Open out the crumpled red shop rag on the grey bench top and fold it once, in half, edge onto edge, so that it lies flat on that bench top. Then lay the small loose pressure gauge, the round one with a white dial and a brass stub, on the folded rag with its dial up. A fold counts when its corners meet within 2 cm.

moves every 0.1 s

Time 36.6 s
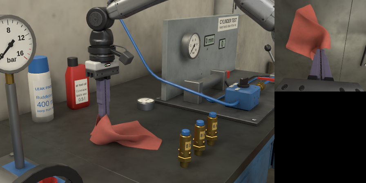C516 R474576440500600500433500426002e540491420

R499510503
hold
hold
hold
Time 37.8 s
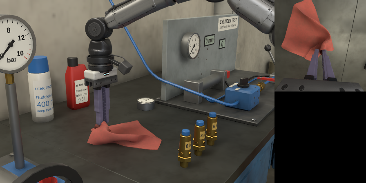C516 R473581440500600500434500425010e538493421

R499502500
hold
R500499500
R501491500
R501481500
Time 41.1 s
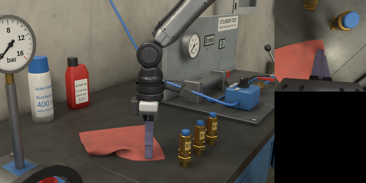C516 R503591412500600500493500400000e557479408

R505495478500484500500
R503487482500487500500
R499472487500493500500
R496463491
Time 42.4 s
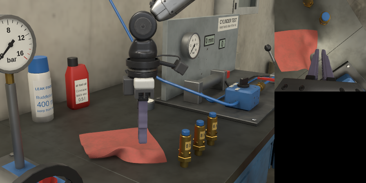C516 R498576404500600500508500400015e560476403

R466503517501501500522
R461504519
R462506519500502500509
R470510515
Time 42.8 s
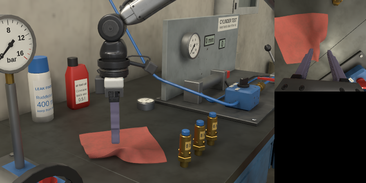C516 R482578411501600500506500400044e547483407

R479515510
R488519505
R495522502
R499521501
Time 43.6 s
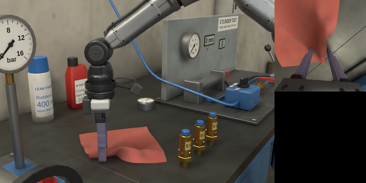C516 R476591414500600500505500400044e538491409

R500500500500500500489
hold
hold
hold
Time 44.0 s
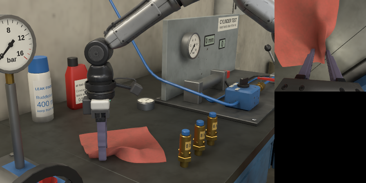C516 R476591414500600500505500400033e538491409

R500500499500500500490
hold
R500500500500500500497
hold
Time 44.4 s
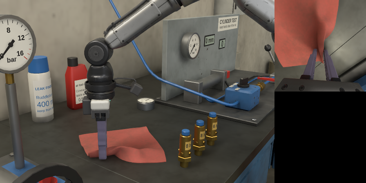C516 R476591414500600500505500400020e538491409

R500500500500500500490
hold
hold
hold
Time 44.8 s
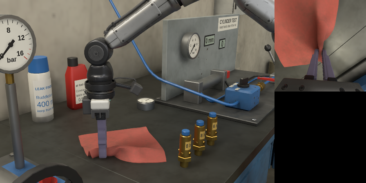C516 R476591414500600500505500400011e538491409

R500500500500500500495
R500500500500500500495
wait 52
R500490498
R501480496
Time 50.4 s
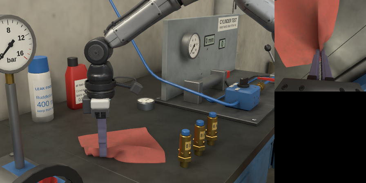C516 R476589414500600500505500400003e539490408

R500477495
R500480496
R500488498
hold
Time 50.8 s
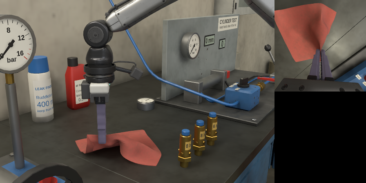C516 R476581412500600500505500400003e542487407

R500499500
hold
R500500500
hold
R500501500498500500500
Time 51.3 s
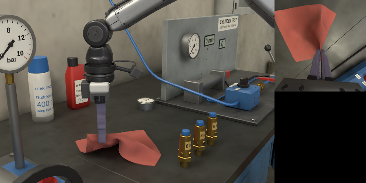C516 R476580412500600500505500400003e542487407

R500501500495500500500
R500501500492501500500
R500502499488500500500
R500502499485500499500
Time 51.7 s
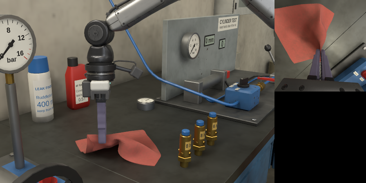C516 R476581412500599488505488401003e541488411

R500502499484500499500
R500502499483500499500
R500501499483500499500
R500501499483500500500
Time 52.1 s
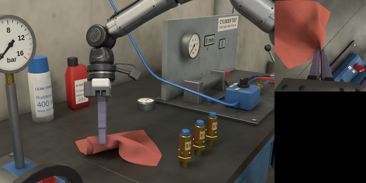C516 R476582412502593463504463407003e538492419

R500501499483500500500
R500501499484500499500
R499500499485500499500
R499500500486500500500
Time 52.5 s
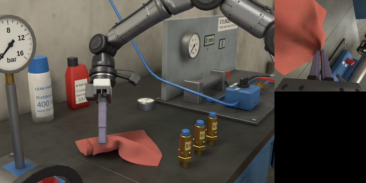C516 R476582411503581441504441419003e535498426

R500500500490500500500
R501500500494500500500
hold
hold
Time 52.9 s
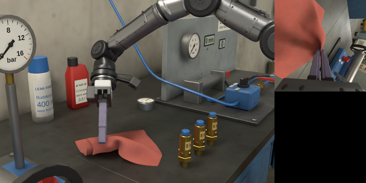C516 R476582411503574433504433426003e534501430

R500507503500500499500
R500513506
R500513511
R499510515
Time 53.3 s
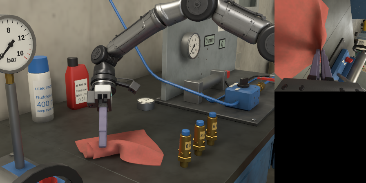C516 R476586414504574433504433426003e532504431

R499508515
R499506513
R500504508
hold
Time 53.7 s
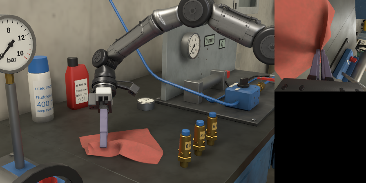C516 R475589419503574433504433426003e531507435

hold
hold
R499501496503501500500
R498501492507502500500
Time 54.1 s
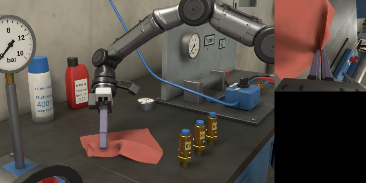C516 R475589418503576436503435424003e531506434

R498501488511503500500
R497501485514504500500
R497502485517504500500
R498503487518503500500
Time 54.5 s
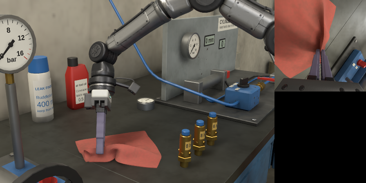C516 R474589412499589454499454411003e534498424

R498503491517501500500
R499503495517500499500
R499503496517500499500
R499502496517500500500
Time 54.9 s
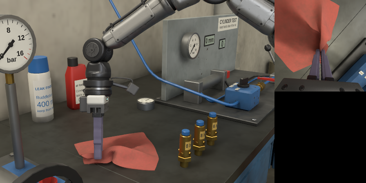C516 R473590410500598479498479402003e536494414

R499502496517500500500
R499502497515500499500
R499502498510500500500
R499503498506500500508
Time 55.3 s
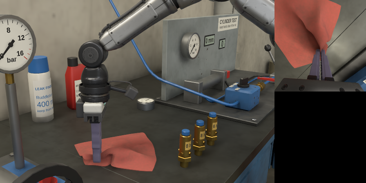C516 R473591409500600498498498400003e537493407

R500503496
R500503494501500500518
R501503494
R501503494499500499511
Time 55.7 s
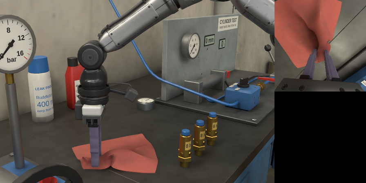C516 R473591406499600501498501400029e537492405

R501503493499500499500
R500503493500500500511
R500503493
R501503493499500499510
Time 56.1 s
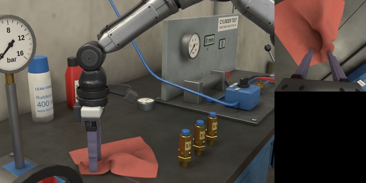C516 R472591403499600500498500400051e536492403

R501503493
R501503494
hold
R501502498
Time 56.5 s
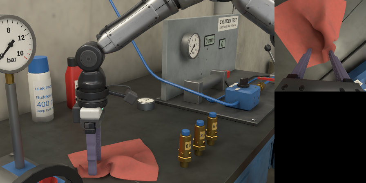C516 R473591402500600500498500400053e536493402

R501495499
R501485500
R503472500
R508465499500500500461
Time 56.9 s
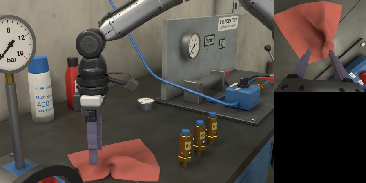C516 R474582402500600500498500400052e539490402

R519470498
R527478498500500500460
R526486498500500500469
R518492498
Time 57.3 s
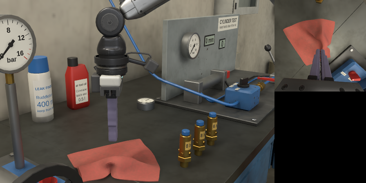C516 R484574401499600500498500400000e550481402

R509497499
R503500500
hold
hold
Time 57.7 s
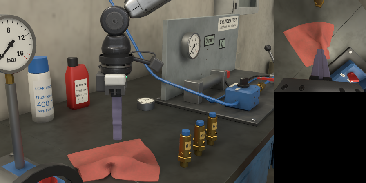C516 R486573401500600500498500400000e552480402

R501503510500499500500
R503506521
R504510533500498500500
R505513542500497500500
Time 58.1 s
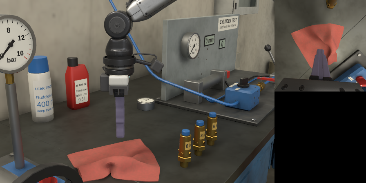C516 R487577412500600500501500400000e552480406

R506516547500497500500
R506517546501497500500
R505520536501498500500
R503523523500498500500
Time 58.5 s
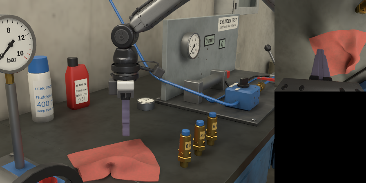C516 R489585429500600500504500400000e550483415

R502523511
R501519504
R500511503
R499504506
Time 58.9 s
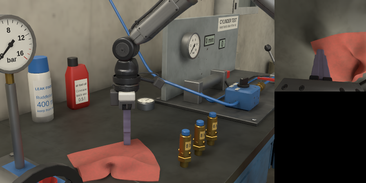C516 R489592432500600499505499400000e547486417

R498502516
R497501527
R496501537
R494501544
